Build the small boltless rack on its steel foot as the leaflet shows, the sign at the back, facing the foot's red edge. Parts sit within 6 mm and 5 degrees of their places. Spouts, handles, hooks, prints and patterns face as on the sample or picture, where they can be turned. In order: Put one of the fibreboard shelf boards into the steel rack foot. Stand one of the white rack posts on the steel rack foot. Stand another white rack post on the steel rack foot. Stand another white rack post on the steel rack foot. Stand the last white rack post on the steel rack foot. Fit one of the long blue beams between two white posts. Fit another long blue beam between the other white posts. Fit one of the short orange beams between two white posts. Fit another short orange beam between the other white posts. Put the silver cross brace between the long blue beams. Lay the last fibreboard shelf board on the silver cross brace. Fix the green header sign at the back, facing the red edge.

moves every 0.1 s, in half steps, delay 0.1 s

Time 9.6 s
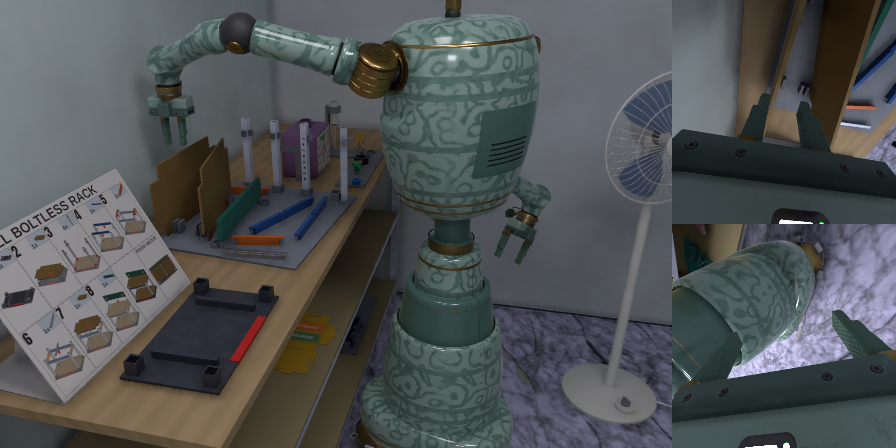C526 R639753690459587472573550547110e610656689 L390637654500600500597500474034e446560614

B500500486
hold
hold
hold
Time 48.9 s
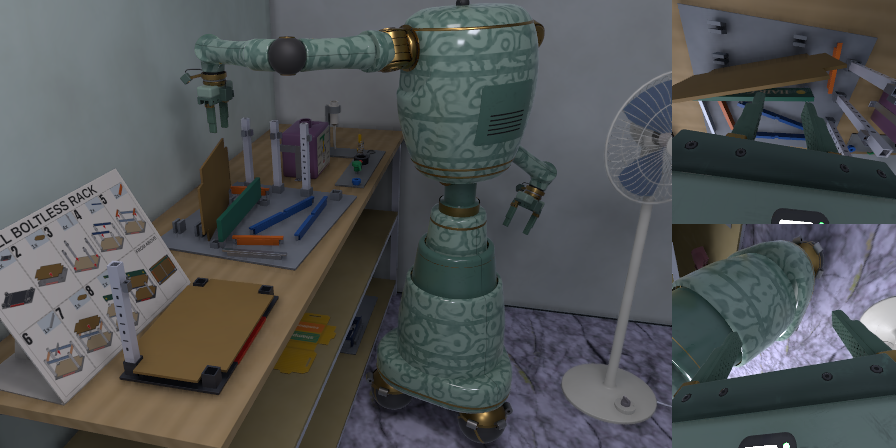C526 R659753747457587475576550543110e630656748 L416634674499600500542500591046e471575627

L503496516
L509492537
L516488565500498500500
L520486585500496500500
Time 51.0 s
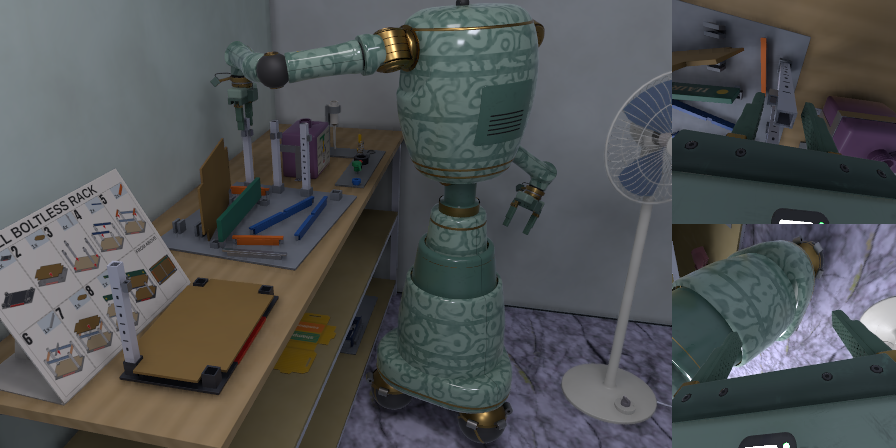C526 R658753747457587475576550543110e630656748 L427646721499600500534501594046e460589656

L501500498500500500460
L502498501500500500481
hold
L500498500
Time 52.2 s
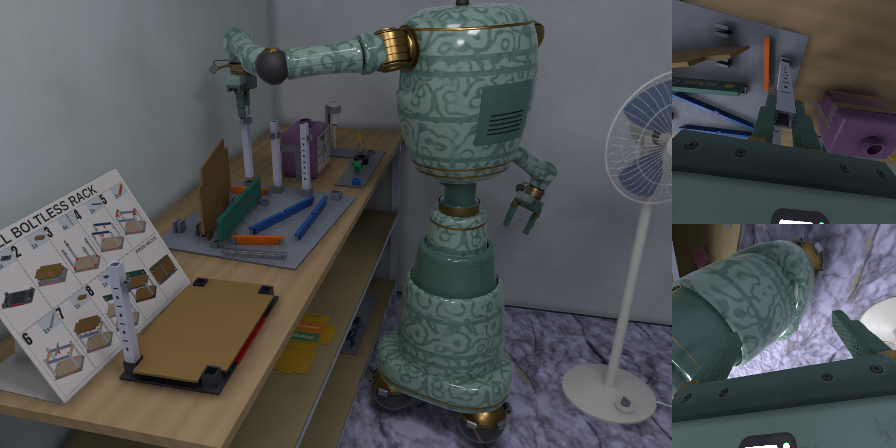C526 R658753747457587475576550543110e630656748 L427635719499600500534500594020e460586654

L503442421501512498500
L510446413501514498500
L519456412500512500500
L531464415500510500500
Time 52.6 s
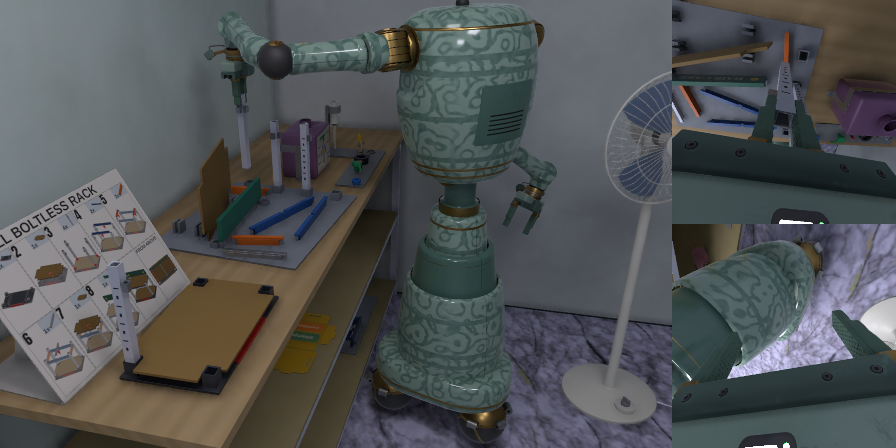C526 R658753747457587475576550543110e630656748 L428622703499600501541500591020e464580641

L533478429498508499500
L525496451e528490455
L513506475e514502477
Le504504493
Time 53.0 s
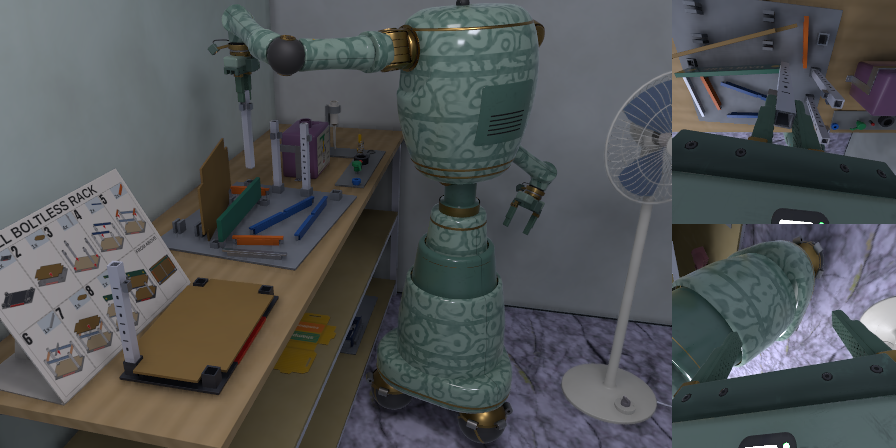C526 R659753747457587475576550543110e630656748 L434618689499600500546500589020e471575628

L501500498
hold
hold
B499501501
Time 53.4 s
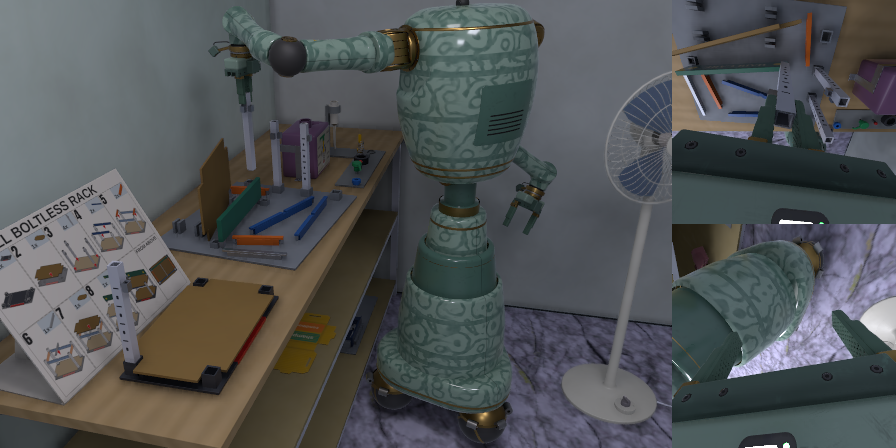C526 R658753747457587475576550543110e630656748 L434618687499600500546500589020e472576627

B497504502
B494508505
B491513508
B487517511
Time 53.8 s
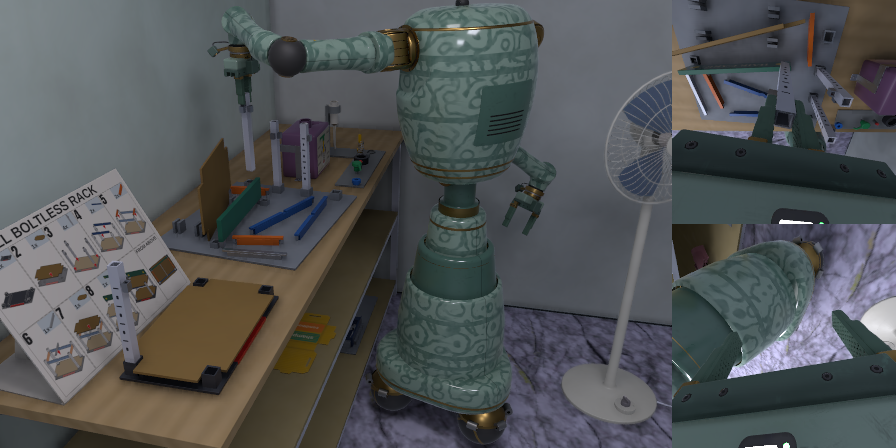C526 R657753746457587474575550543110e629656747 L433618685499600500546500589020e471576624

B484520514
L501498498 B481524516
B479527518
B477529520
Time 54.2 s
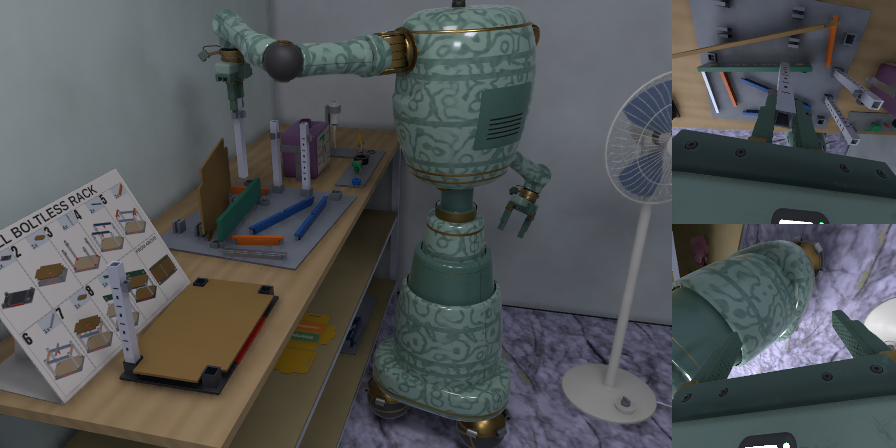C526 R651753738458587473573550546110e623656738 L430618669499600500542500591020e470576609

B475531521
B474533522
B473535523
B473535524
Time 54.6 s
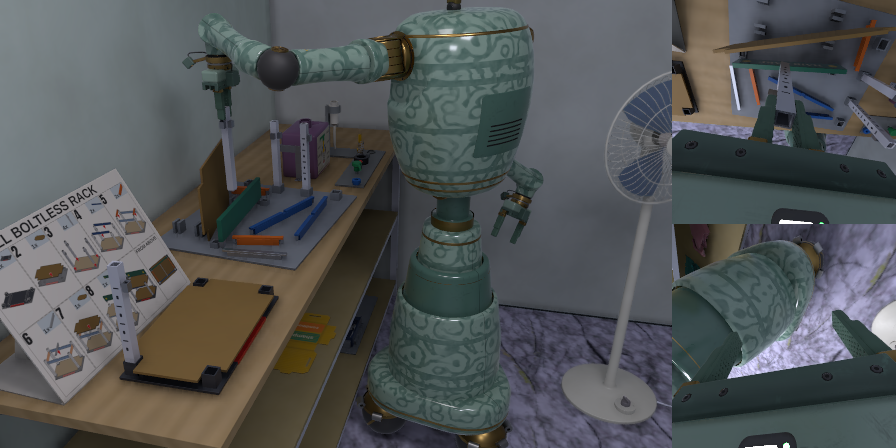C526 R642753726460587470571550550110e614656724 L425618643499600500537500593020e469576586

B472535523
B473534522
B474533522
B476531521
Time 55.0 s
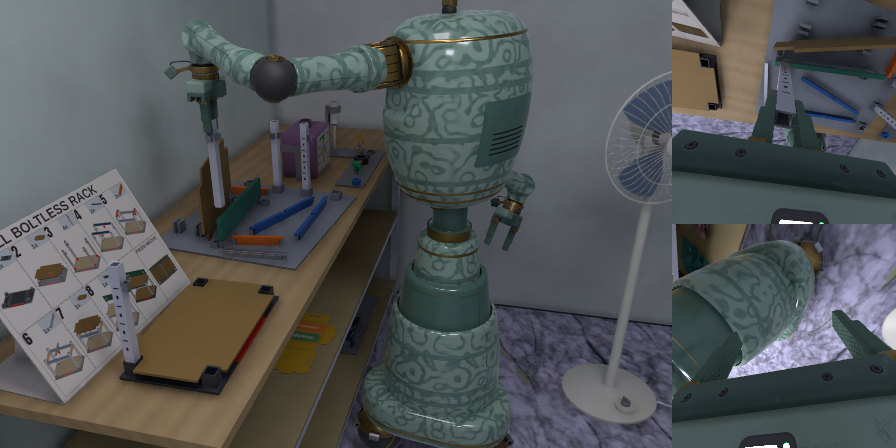C526 R632753712462587468567550555110e605656708 L422618614499600500530500595020e469576561

B477529520
B479527518
B481524516
B484520513
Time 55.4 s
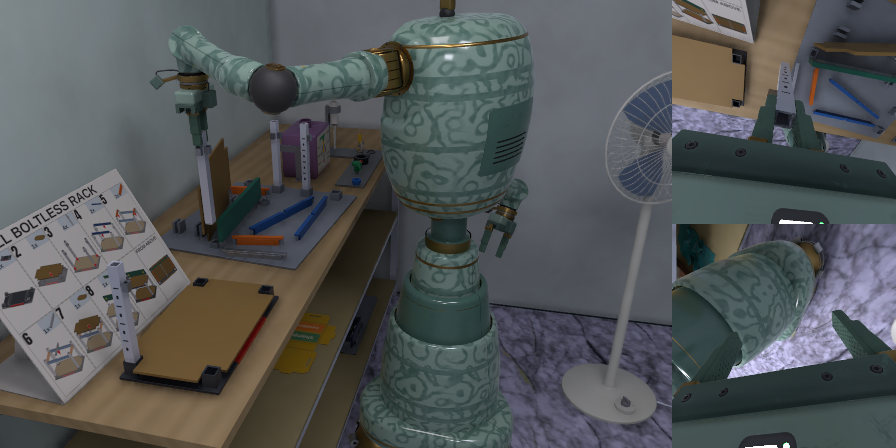C526 R625753699464587465564550559110e597656694 L421618589499600500524500597020e471576539

B488516511
B491512508
B494508505
hold
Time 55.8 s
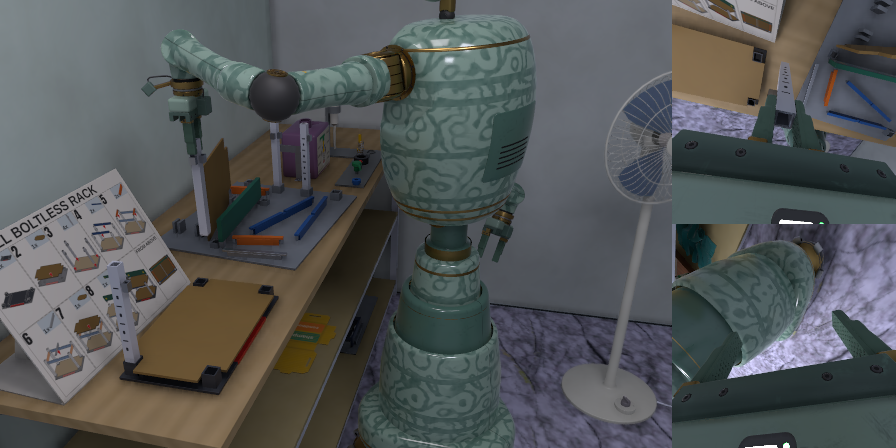C526 R621753692465587464562550561110e594656685 L421618575499600500521500598020e473576526

hold
hold
hold
hold
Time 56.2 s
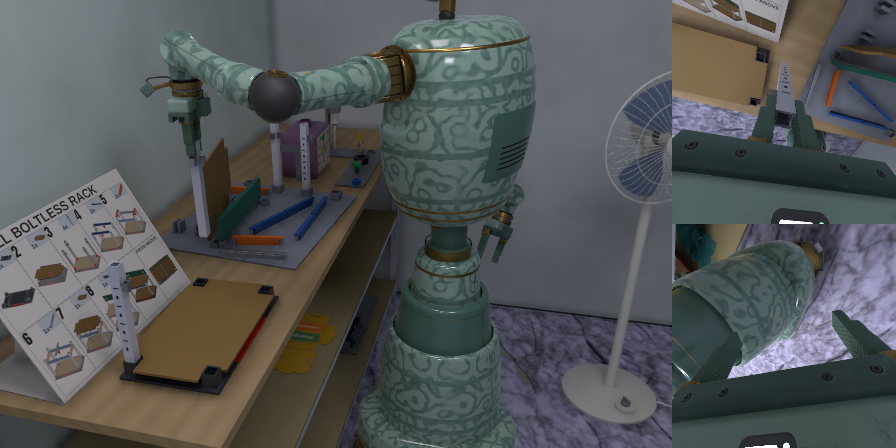C526 R621753691466587464561550561110e594656684 L421618574499600500521500598020e473576525

L500510487
L499522477
L499536460500502500500
L498550444
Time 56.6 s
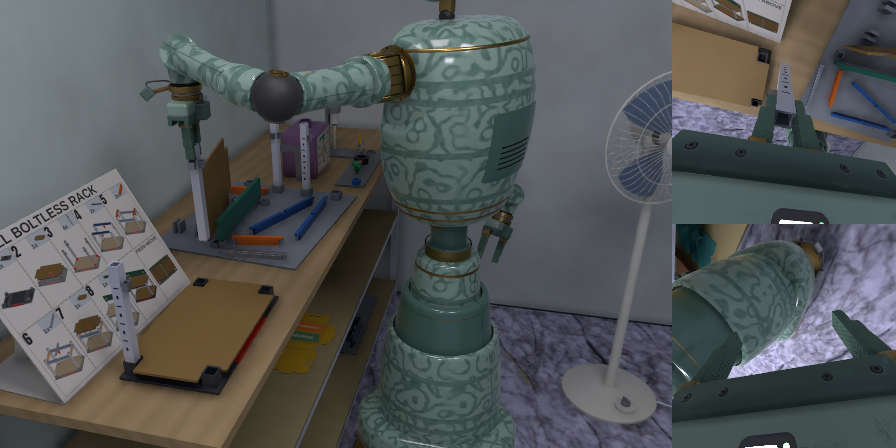C526 R621753691466587464561550561110e594656685 L420621571499600500521500598020e475575524

L498556438500504500500
L498552442
L498538455499502502500
L499524470
